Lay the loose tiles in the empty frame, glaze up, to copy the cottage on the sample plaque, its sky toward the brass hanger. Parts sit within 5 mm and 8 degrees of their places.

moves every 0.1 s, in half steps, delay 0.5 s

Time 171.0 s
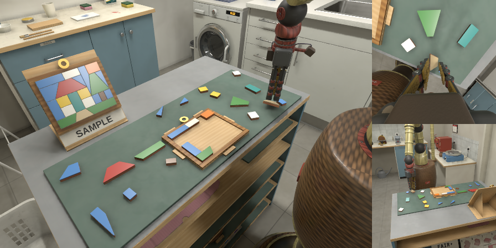C539 R573618433501600500526500596027e593458384

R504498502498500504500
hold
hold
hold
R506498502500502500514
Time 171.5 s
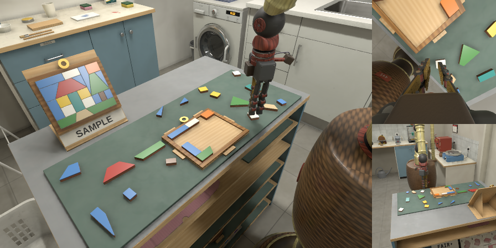C539 R553618414502600500489500599022e583457375

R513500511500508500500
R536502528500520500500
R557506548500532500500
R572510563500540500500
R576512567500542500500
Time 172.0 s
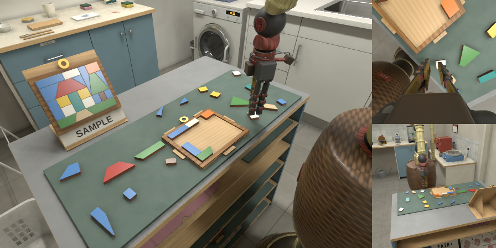C539 R553619414500600499489501599022e583457375

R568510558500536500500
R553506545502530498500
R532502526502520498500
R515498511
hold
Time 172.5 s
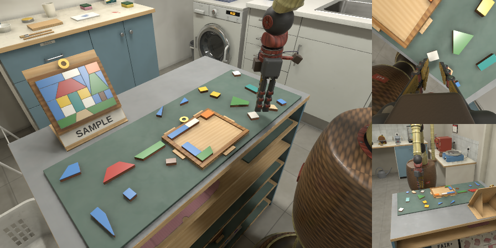C539 R563620423500600499509501600035e587458381

hold
R500498498
hold
hold
R502506498
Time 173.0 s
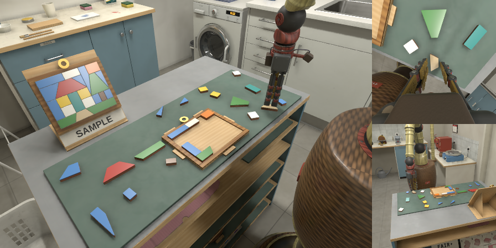C539 R574622433499600499530501595036e593460387

R502514498500502500500
R502524498
R500526498502500500486
R500520496
R500508496
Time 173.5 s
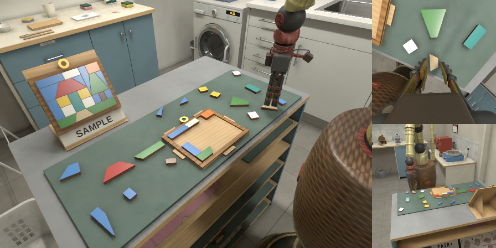C539 R574622433500600499530501595036e593461387

R502500498500500500500
hold
hold
hold
hold
